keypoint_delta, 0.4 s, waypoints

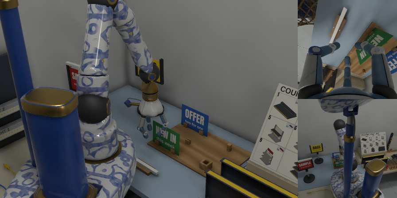R -23 933 1363, 0 100 -1, 72 0 70, 44, tips 0 -30 147, 26 15 147, -26 15 146. Base. Camera 1071, -2 50 87, 100 4 0

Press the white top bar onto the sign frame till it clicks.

R500500500503500502497500496i500500500m500500500 B459526500
